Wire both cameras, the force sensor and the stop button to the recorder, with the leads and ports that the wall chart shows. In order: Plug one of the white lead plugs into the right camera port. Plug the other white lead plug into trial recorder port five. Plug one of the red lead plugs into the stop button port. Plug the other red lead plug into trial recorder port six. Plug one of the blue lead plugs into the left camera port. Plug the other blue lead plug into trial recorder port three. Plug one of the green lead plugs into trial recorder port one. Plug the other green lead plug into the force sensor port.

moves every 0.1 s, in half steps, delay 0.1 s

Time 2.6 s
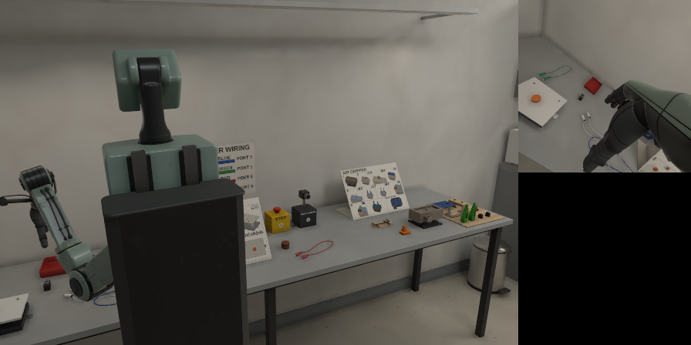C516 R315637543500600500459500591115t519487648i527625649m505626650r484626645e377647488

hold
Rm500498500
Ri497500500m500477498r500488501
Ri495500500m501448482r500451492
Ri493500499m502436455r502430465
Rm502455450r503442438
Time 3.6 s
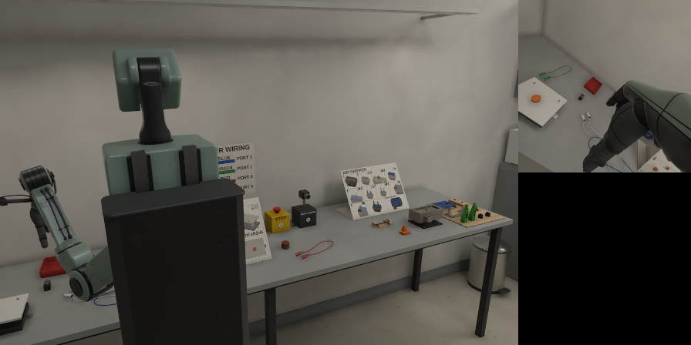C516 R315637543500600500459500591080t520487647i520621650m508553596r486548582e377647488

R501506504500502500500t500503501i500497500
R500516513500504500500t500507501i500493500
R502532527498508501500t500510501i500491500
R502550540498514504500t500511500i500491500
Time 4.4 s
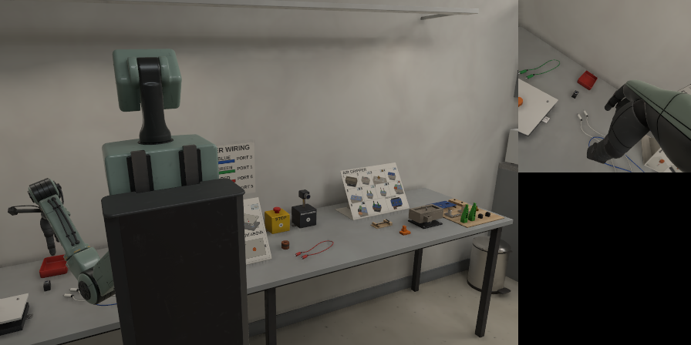C516 R316655557497600498474501597054t520505649i520605650m508553590r486548580e384652490

R506586566501522507500t500504500
R506586566501522507500t500503500i500497500r500500499
R504586567502522509500t500510500i500489500m500500497r500500497
R506588566502520509500t500501500i499500500m500499500r500500499
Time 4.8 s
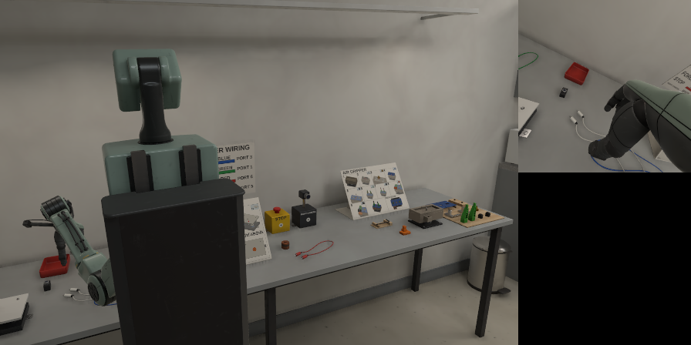C516 R317671570493600498489501599049t520509649i520602650m508553590r486548580e387654492

R507586564503520510500m500500501r500500501
R510586565502520512500i500506500
R509580560502518512500
R508570553503514510500
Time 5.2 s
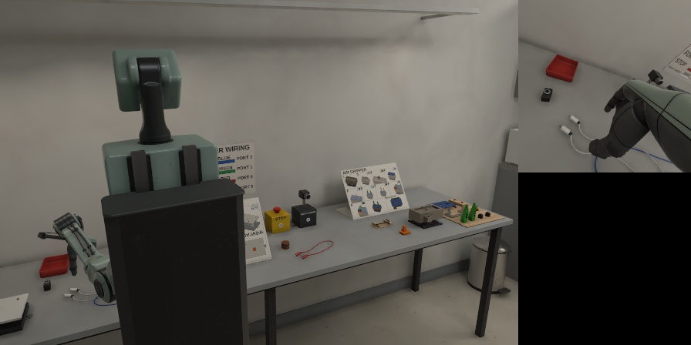C516 R318693586485599499505501600047t520510649i519602650m508552590r486548580e390652497

R505552540504510507500
R503534526502508506500
R502516514
R501506504
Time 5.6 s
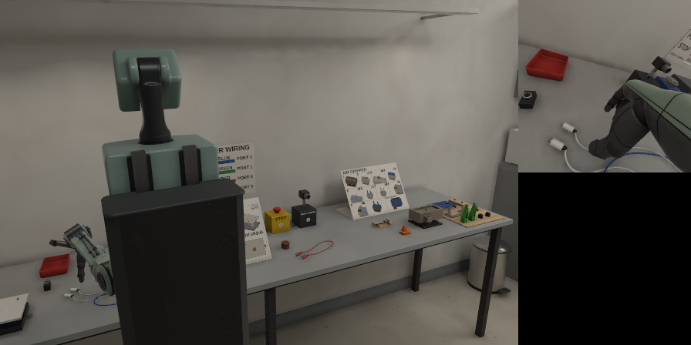C516 R319703594481598501512501599047t520510649i520602650m508553590r486548580e390651500

R500500500503502500500
hold
hold
hold
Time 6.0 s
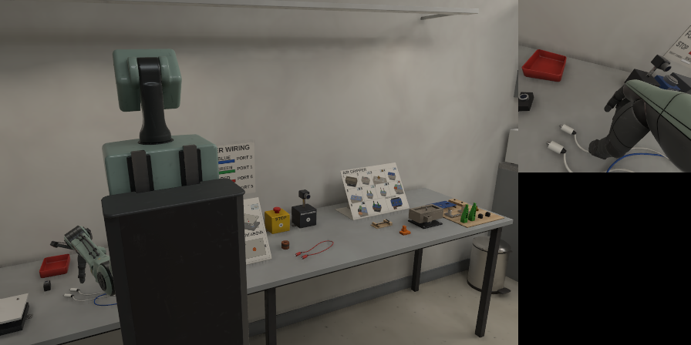C516 R319704594480598503513500599047t520510649i520602650m508553590r486548580e390651500

R501500502
R504500502
B500500501
B501500502
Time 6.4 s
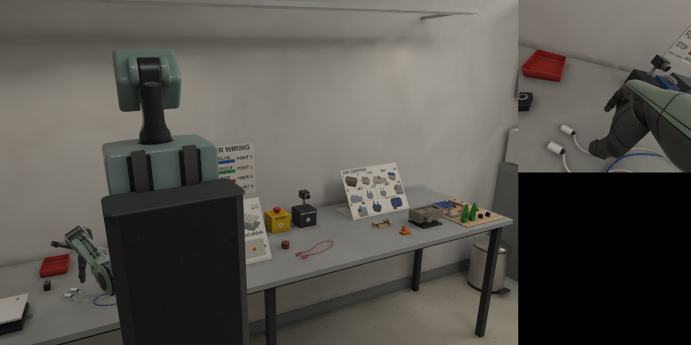C516 R320704594480598503513500599047t520510649i520602650m508553590r486548580e391651500

R502498499 B501500503
R504500502 B501500504
R507500502 B501500504
R507500502500502500500 B501500505
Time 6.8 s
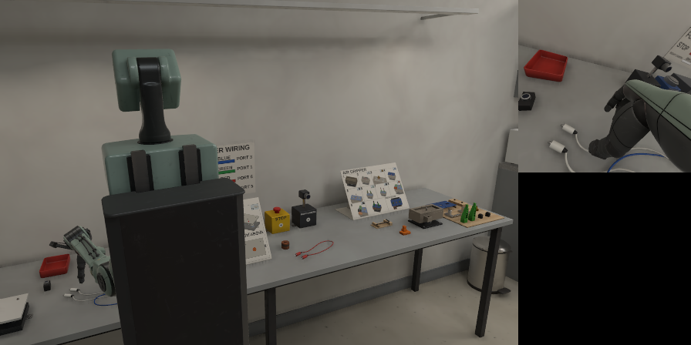C516 R319704594480598503512500599047t520510649i520602650m508553590r486548580e390651500

R511500504 B502500505
R514500504500502500500 B502500506
R514502507 B502500506
R514502507500502500500 B502500507
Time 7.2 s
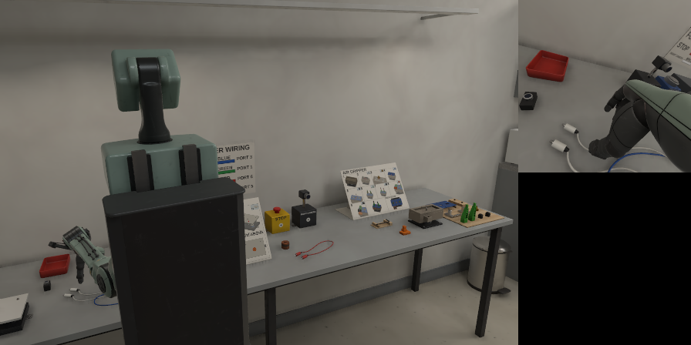C516 R318704593480598503512500599047t520510649i520602650m508553590r486548580e390652499

R516498507 B502500507
R519498507500504500500 B503500508
R521500509 B503500509
R518500509500502500500 B503500509
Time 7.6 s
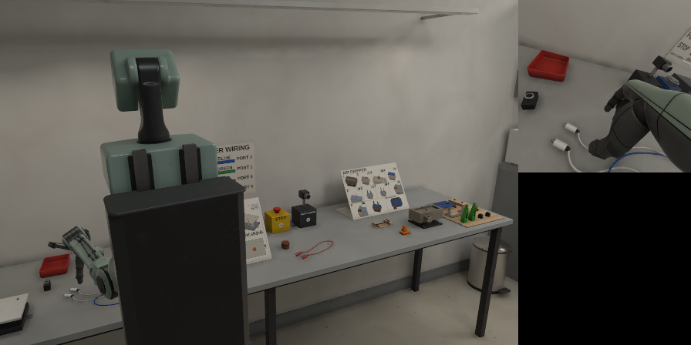C516 R318703593480598503512500599047t520510649i520602650m508553590r486548580e390653499

R521500509500504500500 B503500510
R525500511500504500500 B503500510
R526502512500504500500 B503500511
R527500514500504500500 B504500511
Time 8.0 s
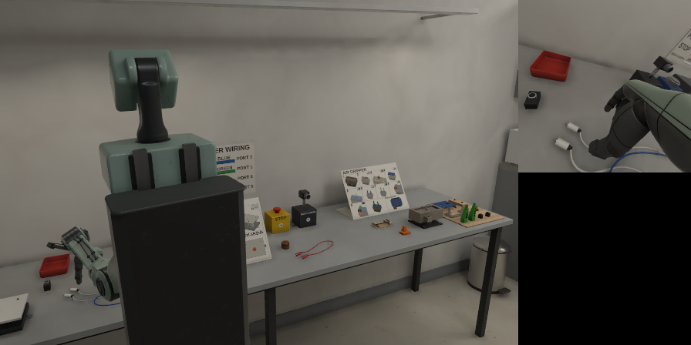C516 R317704592480598503512500599047t520510649i520602650m508553590r486548580e390655499

R526498512500504500500 B504500512
R530500514499504498500 B504500513
R533500514499506498500 B504500513
R533500514500506500500 B504500513
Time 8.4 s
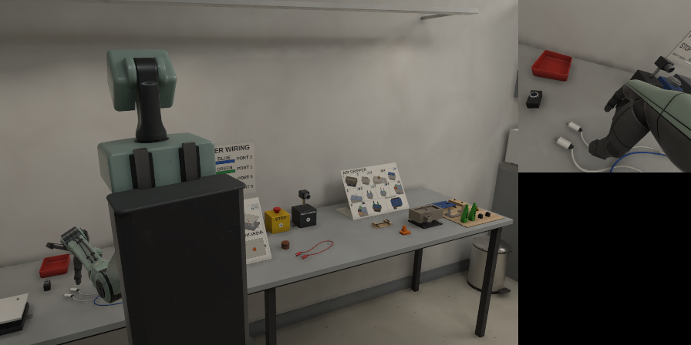C516 R316704592480598502511500599047t520510649i520602650m508553590r486548580e389656499

R533500514500504500500 B504500514
R534500516500504500500 B505500515
R535500517500506500500 B505500515
R537502519500506500500 B505500516
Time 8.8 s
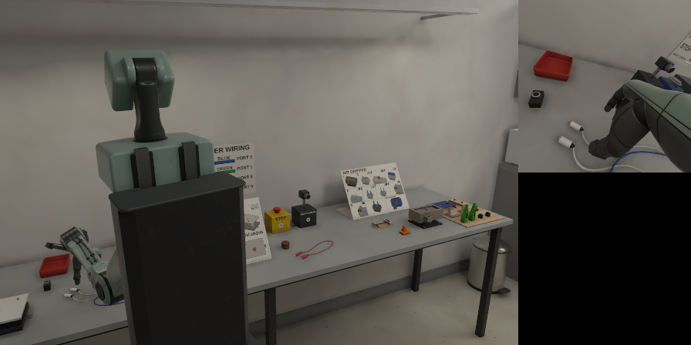C516 R316704591480598502511500599047t520510649i520602650m508553590r486548580e389658498

R538500520500506500500 B505500516
R540500519500506500500 B505500517
R542500519502506499500 B505500517
R542498519502508499500 B506500517
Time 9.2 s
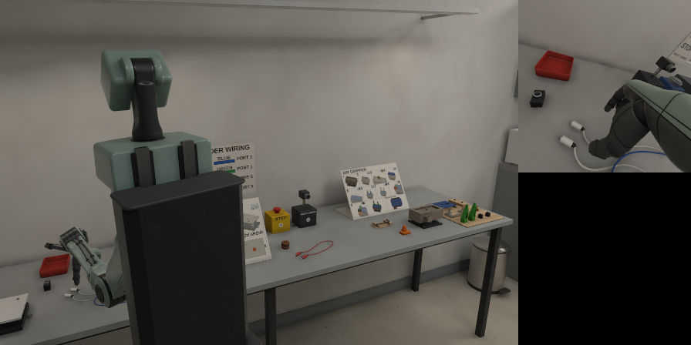C516 R315704590480598502510500599047t520510649i520602650m508553590r486548580e388660498

R544500521500508500500 B506500518
R545502522500506500500 B506500519
R545502522499506498500 B506500519
R547498525500508500500 B506500519
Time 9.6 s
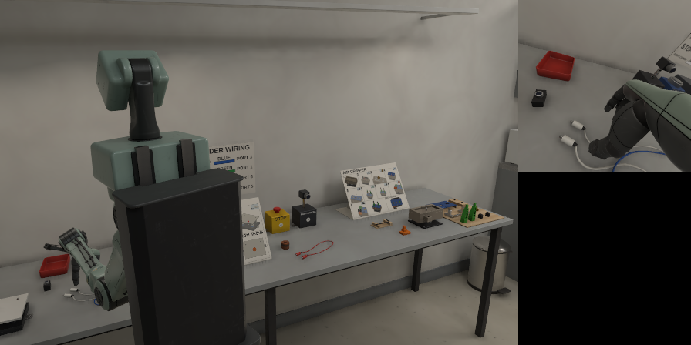C516 R315704590480598502510500600047t520510649i520602650m508553590r486548580e387662498

R549498524500508500500 B506500520
R549500521500508500500 B506500520
R549500524500508500500 B506500520
R552502527500508500500 B507500521
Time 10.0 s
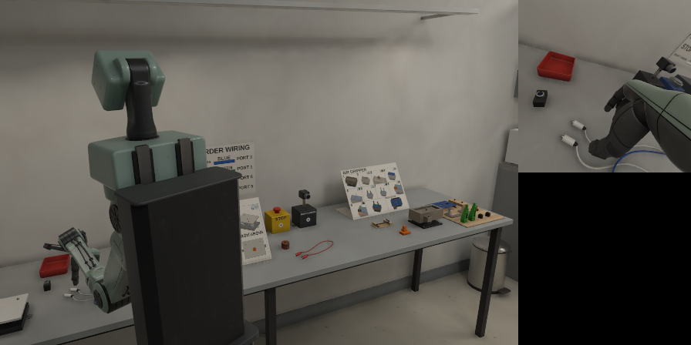C516 R315704590480598502510500600047t520510649i520602650m508553590r486548580e387664497

R552500527500508500500 B507500521
R552502524500508497500 B507500522
R553500526500508497500 B507500522
R554498527500508500500 B507500522
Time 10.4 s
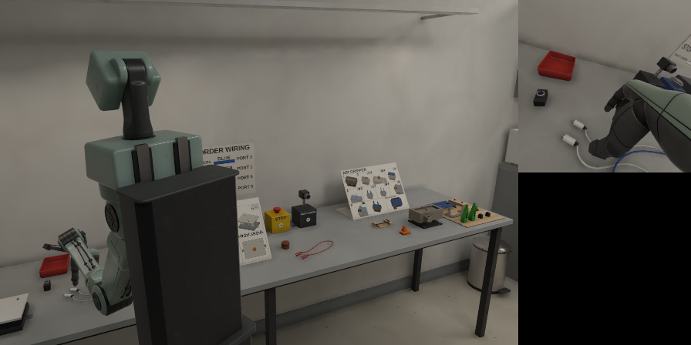C516 R314704589480598502509500600047t520510649i520602650m508553590r486548580e386666497

R557500528500510500500 B507500522
R557500528500510500500 B507500523
R556500529500508500500 B507500523
R556500529500508500500 B507500523
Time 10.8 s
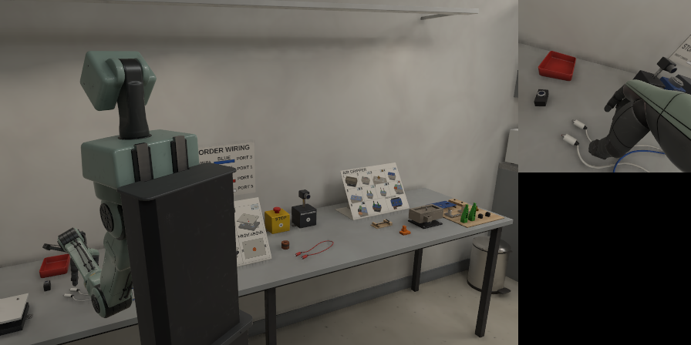C516 R314704589480598502509500600047t520510649i520602650m508553590r486548580e385668497

R559500529502510499500 B508500523
R559500529502510499500 B508500524
R559500529499510498500 B507500524
R559500529499510498500 B507500524
